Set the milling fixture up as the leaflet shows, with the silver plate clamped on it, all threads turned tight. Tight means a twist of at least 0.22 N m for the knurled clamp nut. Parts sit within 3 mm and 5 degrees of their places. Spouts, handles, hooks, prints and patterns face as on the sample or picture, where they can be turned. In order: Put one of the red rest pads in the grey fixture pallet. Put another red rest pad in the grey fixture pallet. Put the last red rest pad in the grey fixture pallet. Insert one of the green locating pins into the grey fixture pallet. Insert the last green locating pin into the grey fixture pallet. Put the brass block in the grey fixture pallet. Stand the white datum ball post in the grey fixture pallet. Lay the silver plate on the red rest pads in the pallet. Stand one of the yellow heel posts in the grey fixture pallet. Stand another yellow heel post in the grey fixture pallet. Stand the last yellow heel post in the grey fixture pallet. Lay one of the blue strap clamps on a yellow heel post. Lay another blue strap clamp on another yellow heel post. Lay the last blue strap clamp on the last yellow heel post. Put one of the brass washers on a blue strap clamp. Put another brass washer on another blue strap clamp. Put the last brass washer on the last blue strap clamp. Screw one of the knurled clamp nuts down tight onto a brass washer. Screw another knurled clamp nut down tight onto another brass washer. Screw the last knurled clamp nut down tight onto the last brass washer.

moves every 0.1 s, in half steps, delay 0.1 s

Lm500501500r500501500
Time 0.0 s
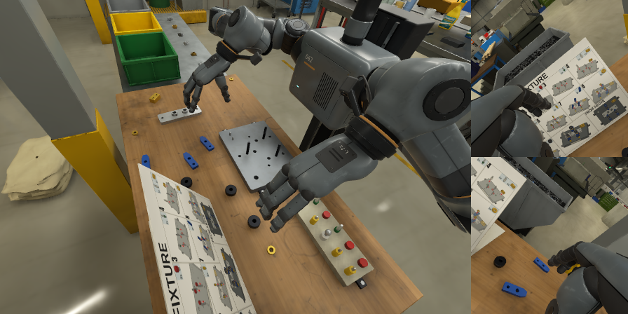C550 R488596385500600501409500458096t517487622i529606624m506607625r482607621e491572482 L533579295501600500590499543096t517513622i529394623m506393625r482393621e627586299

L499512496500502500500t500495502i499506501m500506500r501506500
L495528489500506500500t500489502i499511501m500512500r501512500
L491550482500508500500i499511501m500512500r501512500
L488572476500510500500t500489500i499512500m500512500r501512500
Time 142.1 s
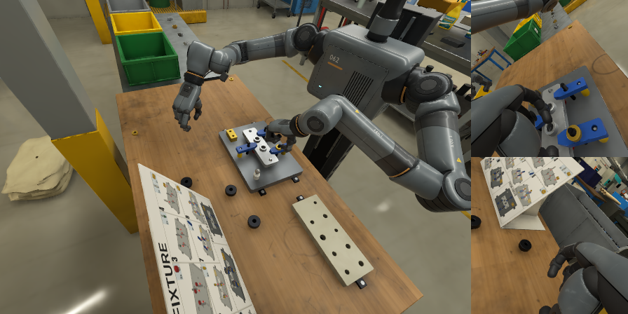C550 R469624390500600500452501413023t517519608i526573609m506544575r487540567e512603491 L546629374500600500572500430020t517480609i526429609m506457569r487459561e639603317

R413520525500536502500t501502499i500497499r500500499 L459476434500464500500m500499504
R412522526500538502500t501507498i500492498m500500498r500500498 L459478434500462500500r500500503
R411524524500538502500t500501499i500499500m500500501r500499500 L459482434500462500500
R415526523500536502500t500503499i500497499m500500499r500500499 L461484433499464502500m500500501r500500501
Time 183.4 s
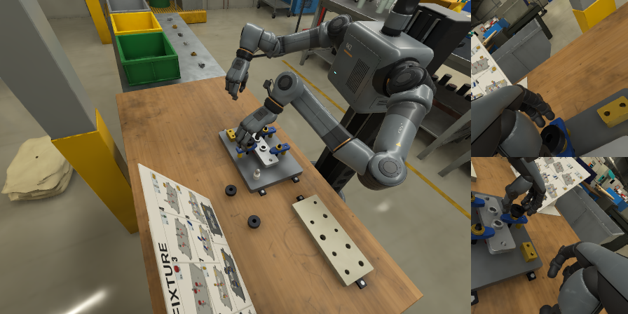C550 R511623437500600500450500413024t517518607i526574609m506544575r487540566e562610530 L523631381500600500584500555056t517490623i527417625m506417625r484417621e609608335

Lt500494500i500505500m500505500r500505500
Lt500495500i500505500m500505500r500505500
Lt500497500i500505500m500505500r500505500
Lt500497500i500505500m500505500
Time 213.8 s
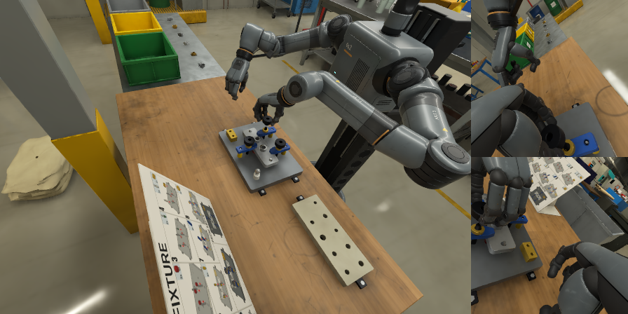C550 R511623437500600500450500413024t517518607i526574609m506544575r487540566e562610530 L541625403500600500563500422031t516477623i526430625m506429625r486435621e621585323

hold
hold
L500502500
L500506498t503487497
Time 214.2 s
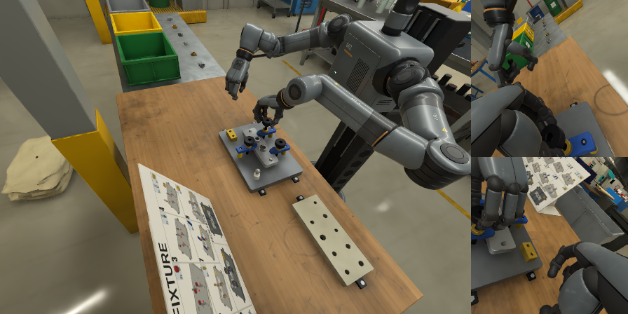C550 R511623437500600500450500413024t517518607i526574609m506544575r487540566e562609530 L541626403500600500563500422031t516477623i526430625m506429625r486435621e621584323

L500508498
L501508498
L502510500
L500510502
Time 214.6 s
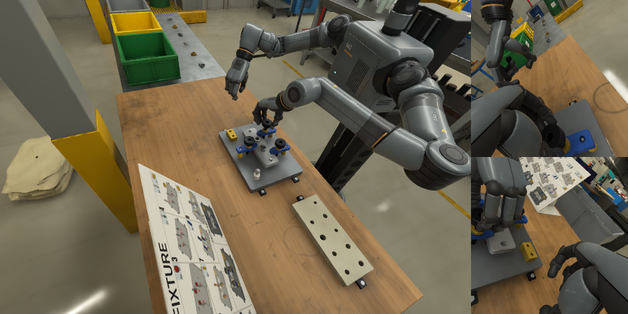C550 R511623437500600500450500413024t517518607i526574609m506544575r487540566e562609530 L541628402500600500563500422031t518477623i526430625m506430625r486435621e622585323

L500510502
hold
L500498500
hold
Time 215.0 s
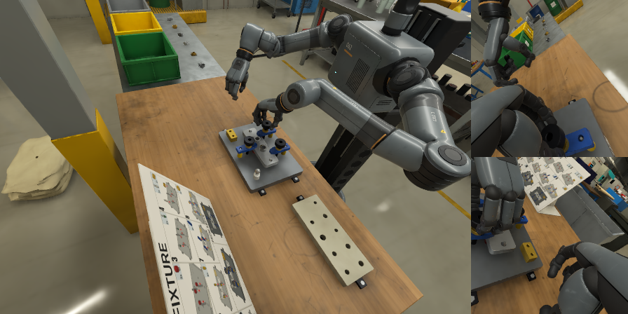C550 R511623437500600500450500413024t517518607i526574609m506544575r487540566e562609530 L541629402500600500563500422031t517477623i526430625m506430624r486435621e622586323

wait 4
Lt501490499i500506499m500503499
L500498502500500502500t500497500i500502500m500501500
L499494502508500508500t500501500i500499500m500499500r500499500
L497492505518500514500m500498500r500498500
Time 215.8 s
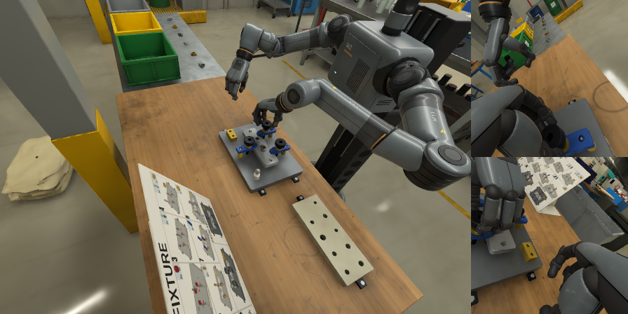C550 R511623437500600500450500413024t517518607i526574609m506544575r487540566e562609530 L541629402500600500563501422032t517478624i526430625m506430625r486435621e622585323

L496492507521500518500t500500499i500497500m500497500r500497500
L494494508520500516500t500500499i500497500m500497500r500497500
L494494508518500514500t500501500i501493500m500494500r499493500
L491496506513500511500t500505500i501489500m500489500r499486500
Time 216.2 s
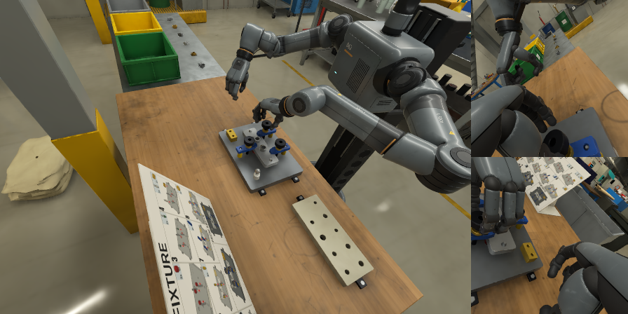C550 R512623436500600500450500413024t517518607i526574609m506544575r487540566e562609530 L540628404488598514562518424042t517486624i526428625m506427625r486433621e628585322

L474498504t500505500i501489500m500489500r499487500
L456500507502500501500r499488500
L455502519
L465502533t500494500
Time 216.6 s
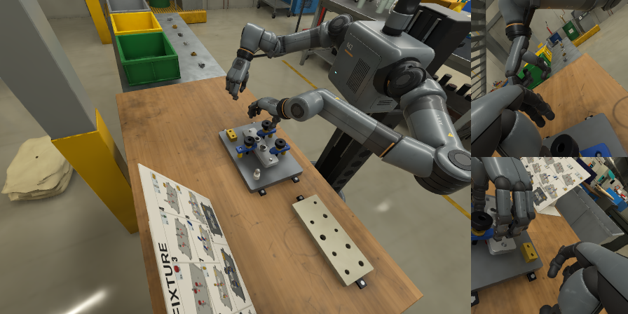C550 R512623437500600500450500413024t517518607i526574609m506544575r487540566e562609530 L535627404484597520561526425066t517499623i527416625m506416625r484419621e627588322

L489502546t502491500
L512500549t505491501
L536500539t509492501
L553500522t513496501
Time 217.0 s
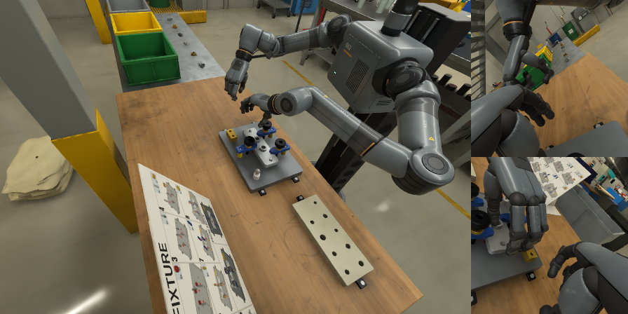C550 R511623437500600501450501413024t517518607i526574609m506544575r487540566e562609530 L530627411483597520560526424060t507492622i527415625m506415625r484415621e620593325

L552504494t510505501
R503498495 L537506466t507509501
L511506452t503511501
L489504453t499512500
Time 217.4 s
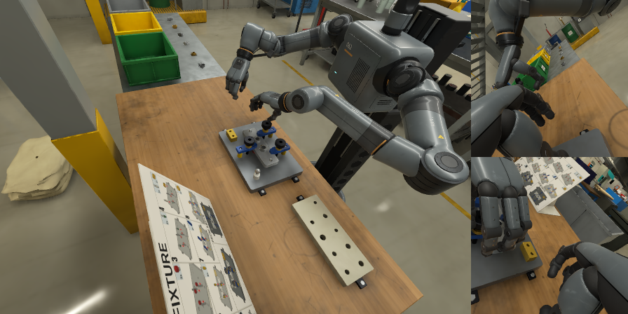C550 R512623437500600500450500414024t517518607i526574609m506544575r487540566e562609530 L540627412483596520560526425051t522483623i527415625m506415625r484415621e627590323

L467504467t497511500
L455504484t495507500
R499502502 L455502509t494500500
L464502531t494494500
